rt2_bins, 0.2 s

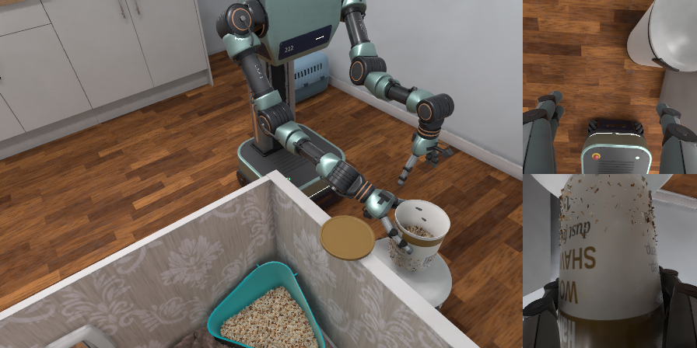R 772 -156 539, 89 28 -35, -30 95 0, 118, tips 0 -68 147, 12 65 147, -12 69 148. L 609 64 510, 0 0 -100, 0 -100 0, 126, tips 0 75 145, 12 -74 147, -12 -74 147. Camera 1055 -756 1277, -65 36 -66, 55 83 -9

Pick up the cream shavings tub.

0 127 125 151 122 132 136 46 128 128 128 128 128 128 128 128 128 128 128 128 128 128 128 0 128 128 128 128 128 128 128 128 128
